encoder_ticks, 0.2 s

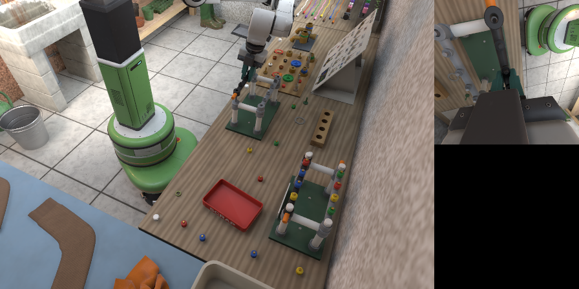R joints -54 80 94 131 -87 -95 12, 592 -51 187, -13 0 -99, -99 0 13, 17. Torso joints 505. Base. Camera 895 -963 837, -29 61 -74, 90 43 1
1432,2957,3121,3540,1059,963,2189,17,505,0,0,2048

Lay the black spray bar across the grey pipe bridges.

1430,2950,3133,3537,1072,967,2192,11,505,0,0,2048
